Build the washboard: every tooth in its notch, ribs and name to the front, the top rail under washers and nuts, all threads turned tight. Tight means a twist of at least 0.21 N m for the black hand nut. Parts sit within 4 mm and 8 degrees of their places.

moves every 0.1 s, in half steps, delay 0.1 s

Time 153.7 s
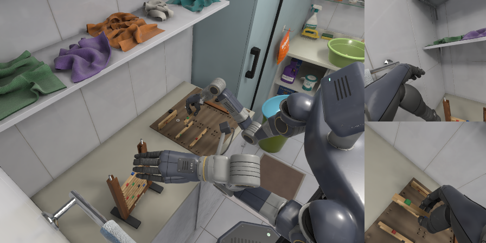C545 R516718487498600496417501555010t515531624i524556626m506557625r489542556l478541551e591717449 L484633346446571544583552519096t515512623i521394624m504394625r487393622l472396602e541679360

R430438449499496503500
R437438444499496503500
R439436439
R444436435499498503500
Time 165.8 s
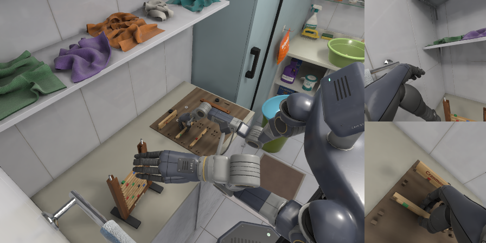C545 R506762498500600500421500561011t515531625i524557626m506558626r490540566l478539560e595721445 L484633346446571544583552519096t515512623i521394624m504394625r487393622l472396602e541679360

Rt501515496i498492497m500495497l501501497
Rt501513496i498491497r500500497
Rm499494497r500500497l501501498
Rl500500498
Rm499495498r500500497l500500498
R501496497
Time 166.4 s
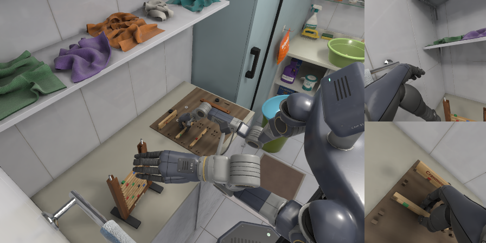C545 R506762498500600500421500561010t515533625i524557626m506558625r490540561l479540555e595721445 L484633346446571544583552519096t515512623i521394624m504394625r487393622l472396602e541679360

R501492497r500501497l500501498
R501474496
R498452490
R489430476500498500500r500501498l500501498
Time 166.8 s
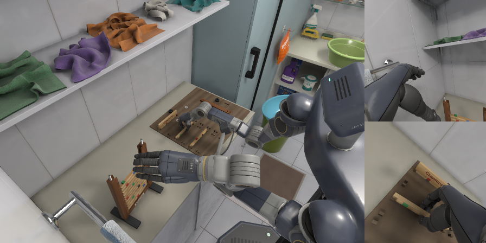C545 R506761498500600500421500561010t515533624i524557626m506558625r490541559l478540553e595721445 L484633346446571544583552519096t515512623i521394624m504394625r487393622l472396602e541679360

R479416461498496501500
R473414450498496501500e479482523
R471416443498496501500r499501499e476478522
R469416439498496501500e469476520
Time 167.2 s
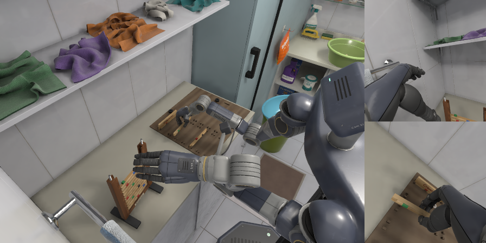C545 R502743490499600499420500560010t514533624i524557626m506558625r490542556l478542551e592718449 L484633346446571544583552519096t515512623i521394624m504394625r487393622l472396602e540679360

R471416438498496501500
R471418438498494501500
R471418438496494501500
R471418438496496501500
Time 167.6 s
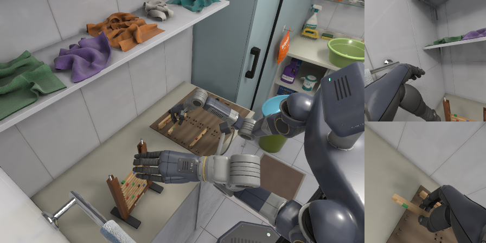C545 R495725477499600498418500557010t514533624i524557626m506558625r490542556l478542551e584713452 L484633346446571544583552519096t515512623i521394624m504394625r487393622l472396602e541679360

R471418438498496501500
R471418438498496501500
R472418436499496503500e444452510
R474418435499496503500e444448505
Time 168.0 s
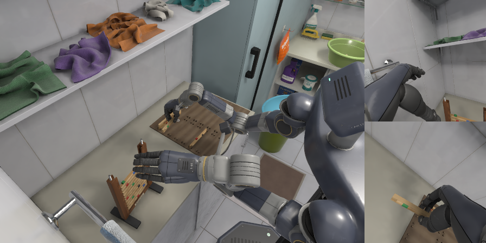C545 R488707464498600496416500554010t514533624i524557626m506558625r489542556l478542551e572704455 L484633346446571544583552519096t515512623i521394624m504394625r487393622l472396602e541679360

R474420435498496501500e442446498
R473420433496494501500e440444492
R473420433
R473422431498496501500
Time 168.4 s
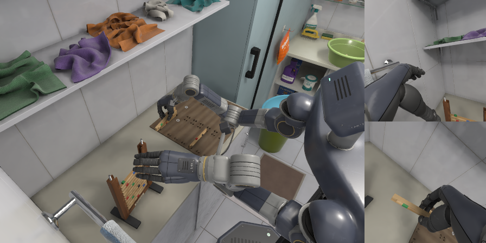C545 R482690450497600494414500551010t514533624i524557626m506558625r489542556l478542551e560693455 L484633346446571544583552519096t515512623i521394624m504394625r487393622l472396602e541679360

R472426429498496501500
R470434424499496503500
R466444419499496503500
R460458413
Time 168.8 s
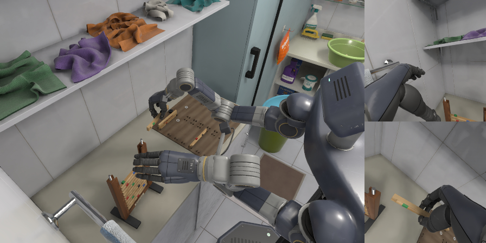C545 R475674434496600493413500549010t514533624i524557626m506558625r489542556l478542551e547680449 L484633346446571544583552519096t515512623i521394624m504394625r487393622l472396602e541679360

R456472408e456454444
R453486406e464462443
R453494406
R453498406
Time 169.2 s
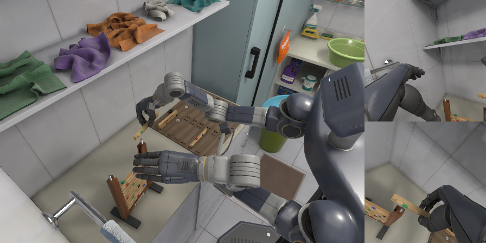C545 R465667415496600493412500548010t514533624i524557626m506558625r489542556l478542551e538670437 L484633345446571544583552519096t515512623i521394624m504394625r487393622l472396602e541679360

R454500408
R454502410
R458506420t503513497r500501500
R471518443
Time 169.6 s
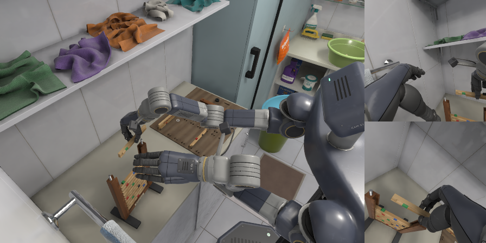C545 R454668395496600493412500548010t514533624i524557626m506558625r489542556l478542551e532663421 L484633345446571544583552519096t515512623i521394624m504394625r487393622l472396602e541679360

R486528467
R495520487
hold
hold
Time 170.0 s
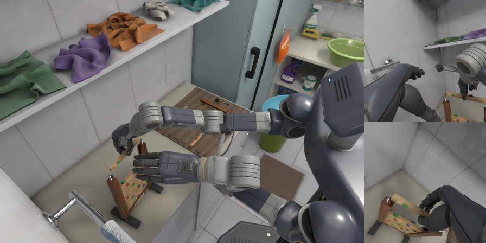C545 R449672386496600493412500548010t515533625i524557626m506558625r490543556l478542551e531662413 L484633345446571544583552519096t515512623i521394624m504394625r487393622l472396602e541679360

hold
hold
hold
R504500501
R505500502
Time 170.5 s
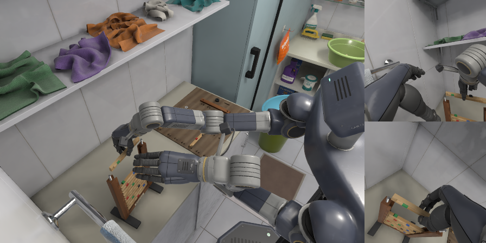C545 R449672386496600493412500548010t515533625i524557626m506558625r490543556l478542551e531663413 L484633345446571544583552519096t515512623i521394624m504394625r487393622l472396602e541679360

hold
hold
hold
R502512499496504499500
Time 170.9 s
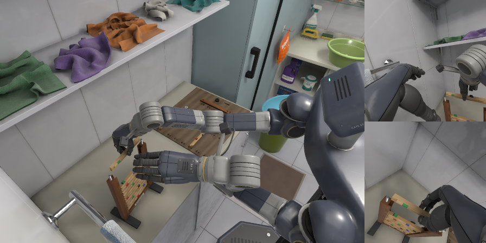C545 R449672386496600493412500548010t515533625i524557626m506558625r490543556l478542551e531663414 L484633345446571544583552519096t515512623i521394624m504394625r487393622l472396602e541679360

R501524502492506496500
R501530502495506498500
R502528499
R502522499500500500500
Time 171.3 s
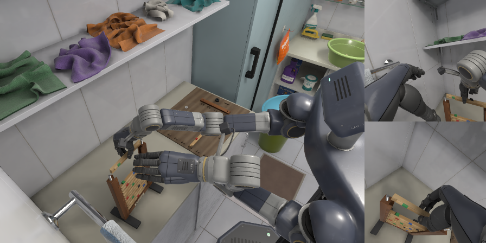C545 R449678386497599489414503551010t515533625i524557626m506558625r490543556l478542551e531665414 L484633345446571544583552519096t515512623i521394624m504394625r487393622l472396602e541679360

R503514501
R505512502e502504510
R505508502
R503502503
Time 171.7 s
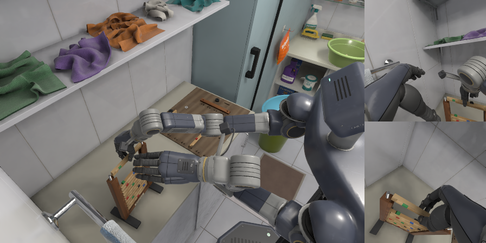C545 R449682387497599489414503551010t515533625i524557626m506558625r490543556l478542551e532668415 L484633345446571544583552519096t515512623i521394624m504394625r487393622l472396602e541679360

hold
hold
R504502499502500499500
R504506499504500499500
R502508499505500496500
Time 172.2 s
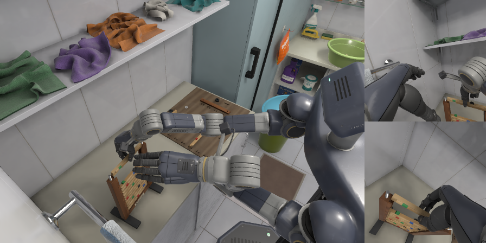C545 R449682387497599489414503551010t515533625i524557626m506558625r490543556l478542551e532668416 L484633345446571544583552519096t515512623i521394624m504394625r487393622l472396602e541679360

R501510497507500495500
R501518497508500497500
R501528497508500497500
R501544497t502513496i498491497m500496499
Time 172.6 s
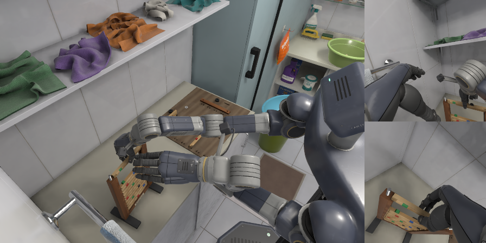C545 R449685386500600494414503551010t515533625i524557626m506558625r490543556l478542551e532668414 L484633345446571544583552519096t515512623i521394624m504394625r487393622l472396602e541679360

R504558499
R504562501
R502558499
R502542499
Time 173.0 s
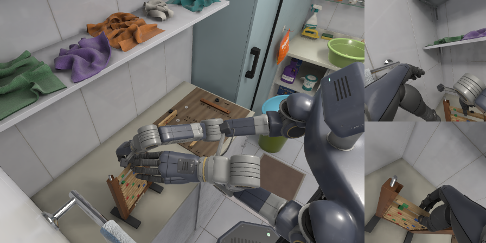C545 R449697386501600496414503551010t515533625i524557626m506559626r490543556l478542551e533675414 L484633345446571544583552519096t515512623i521394624m504394625r487393622l472396602e541679360

R504526499
R504512501
hold
hold
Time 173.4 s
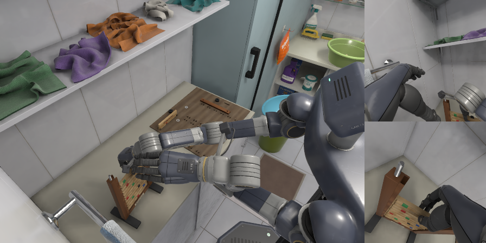C545 R449704386501600496414503551010t515533625i524557626m506558626r490543556l478542551e534679415 L484633345446571544583552519096t515512623i521394624m504394625r487393622l472396602e541679360

hold
R502498499t501510497i499493497m500496498
Rt500503499i500498499m500499499
R502496499t500499500i500501500m500501500
